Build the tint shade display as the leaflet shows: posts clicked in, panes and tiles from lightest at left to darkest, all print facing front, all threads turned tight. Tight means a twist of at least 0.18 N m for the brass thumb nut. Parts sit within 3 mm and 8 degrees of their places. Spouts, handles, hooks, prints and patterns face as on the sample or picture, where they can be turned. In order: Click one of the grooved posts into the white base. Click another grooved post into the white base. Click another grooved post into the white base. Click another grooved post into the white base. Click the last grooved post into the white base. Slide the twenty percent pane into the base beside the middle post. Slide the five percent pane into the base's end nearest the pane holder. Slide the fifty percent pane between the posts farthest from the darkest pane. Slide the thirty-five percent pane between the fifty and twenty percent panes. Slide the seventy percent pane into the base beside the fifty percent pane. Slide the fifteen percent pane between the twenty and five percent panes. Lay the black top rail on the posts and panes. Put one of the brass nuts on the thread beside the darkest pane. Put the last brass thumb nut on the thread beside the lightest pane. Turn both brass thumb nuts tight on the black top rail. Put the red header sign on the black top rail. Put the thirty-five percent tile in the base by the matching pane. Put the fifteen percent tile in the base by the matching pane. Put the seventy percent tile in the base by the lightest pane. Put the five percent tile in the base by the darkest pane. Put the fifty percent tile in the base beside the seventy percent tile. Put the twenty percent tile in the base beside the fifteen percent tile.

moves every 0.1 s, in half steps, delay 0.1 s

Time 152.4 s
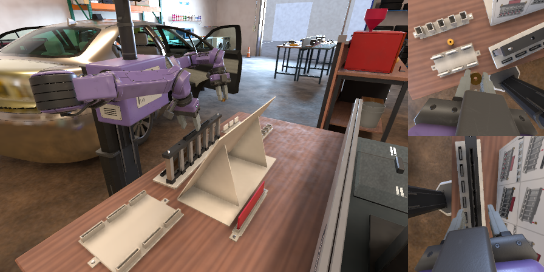C526 R484587449516593533594497466051e412531375 L522586532516594471411501454025e479545624

R435488375488456497500 L442496369498514502500
R437490376488456497500 L442498369498512502500
R437490374488456497500 L442498371498512500500e578434386
R438490372488456497500 L440498370498512500500e572442376
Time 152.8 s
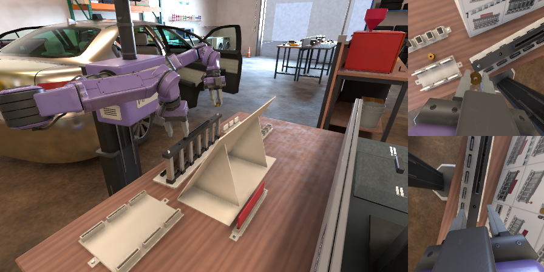C526 R472584426509595531599493493048e390542373 L512585507513594470408500462025e497529605

R436488371488456497500 L440498370498514500500
R437490376488458497500 L442498369498514500500
R439492384489458496500 L442498371498514500500e539458359
R446494400489462496500 L442498369498514502500e529468359
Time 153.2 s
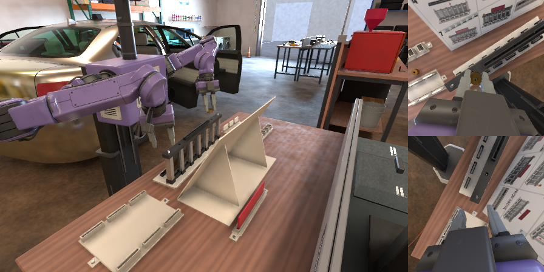C526 R464583408505596528599491514048e381547375 L503585489511594469405501468025e505522589

R455494417490466498500 L441498368498514502500e518480359
R463496433490464498500 L441498368498514502500e508484359
R470498442488460497500 L440498370498514500500e498490360
R473500447488458497500 L440498370496512499500e488496364
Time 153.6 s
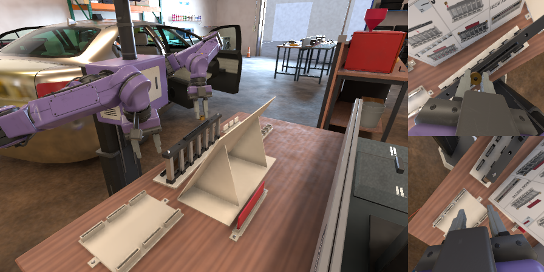C526 R456582393502597524593490535048e374552377 L494585467508594468403500475025e509517565

R470500450488456497500 L440498372496512499500e482504367
R470500450488458497500 L438500372496512499500e473508371
R472498451489458496500 L435502373496514499500e466514374
R472500451489456496500 L431506376496514499500e457520378
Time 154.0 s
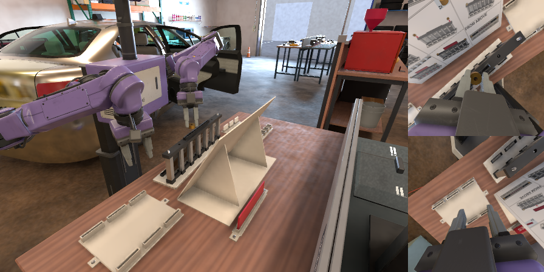C526 R451582383499599517580491560048e372555378 L483586444506594467401500483025e505518537

R471500453489456496500 L430508380496514501500e452526383
R469500454489456496500 L432510391498512502500e449528397
R471498455491458496500 L437508404498510502500e450528409
R471498453490458498500 L452508430498508500500e457520433
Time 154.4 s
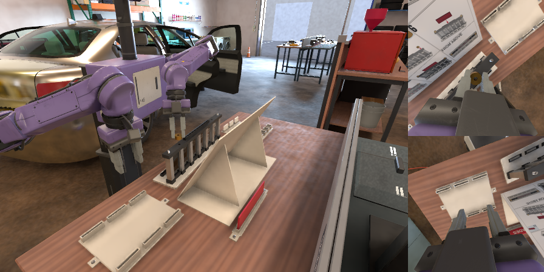C526 R446582375498599510562493578048e369558380 L472587424503594466400500491025e497522519

R471500453488458497500e483512511 L467504452e469516454
R473502453489456496500e481514512 L483502474
R475502456489456494500e479512514
R476500460491462496500e481510512
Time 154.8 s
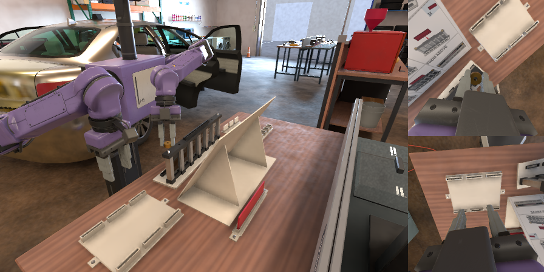C526 R441582367499600504541497591048e366560381 L466588416502594466400500493025e493524513

R479498467491470496500e483506511
R487498477494482499500
hold
hold
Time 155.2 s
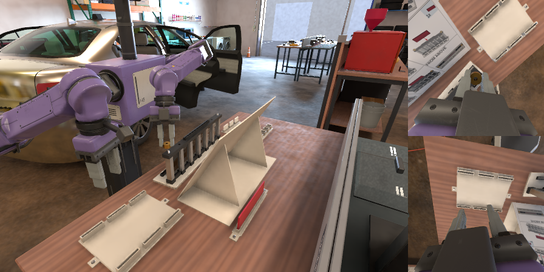C526 R438582362501600500526500597048e364561383 L466588416502594466400500493025e493524513

hold
R500500502
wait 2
L502504502
L505510505498500500500
